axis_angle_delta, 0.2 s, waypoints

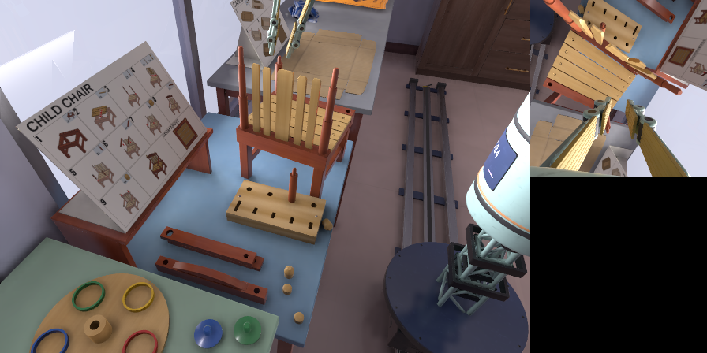R 733 -86 448, 24 -14 -96, 93 31 19, 33. Base. Camera 479 778 819, 24 -68 -70, -94 -33 0

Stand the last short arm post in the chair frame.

position: -1.7 8.0 3.7; rotation: 0.54 -0.62 0.57 10.5
base: 0.0 0.0 0.0
